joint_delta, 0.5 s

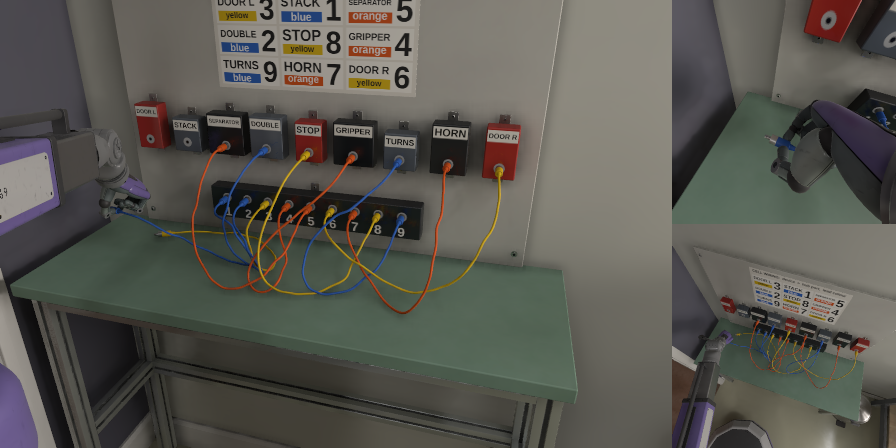R joints -35 80 134 3 -43 36, 628 451 891, -15 39 -91, 99 11 -11, 0, tips 18 36 104, 19 59 104, 7 33 70, -8 29 64, -17 31 56. Torso joints 684. Base. Camera -23 -525 1367, 76 49 -42, 53 -85 -1

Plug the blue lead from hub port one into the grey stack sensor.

R471564489327391828501t500508495i502489493m500500500r500500499l501500501
